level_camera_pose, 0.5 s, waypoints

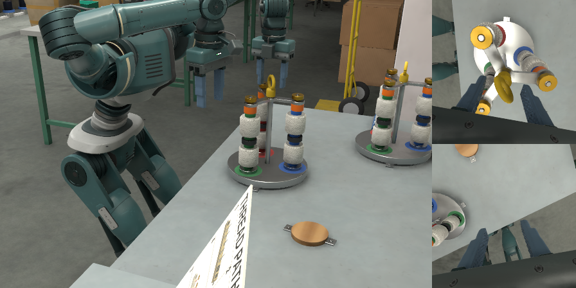R -12 367 1058, 0 100 0, -60 0 -80, 53. L 159 413 1336, 0 100 0, 87 0 -50, 57. Base. Camera 698, 0 41 91, 100 0 0
R497592514500600500440500420053 L540603584500600500587500450057 B500500500

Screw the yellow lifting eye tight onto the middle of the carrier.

L540603584500600500590500457000
